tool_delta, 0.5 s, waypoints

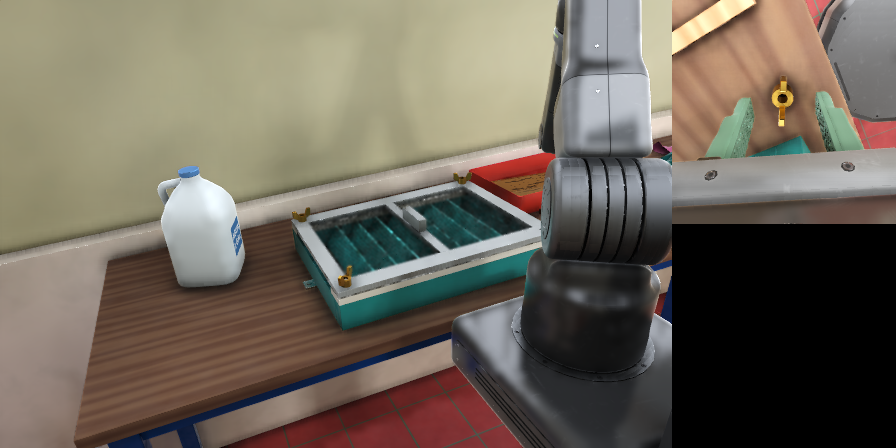R 443 498 803, 0 100 0, -5 0 -100, 52. Base. Camera 533, -4 45 89, 100 9 0

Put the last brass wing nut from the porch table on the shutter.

R501500522500500500460 B500500500
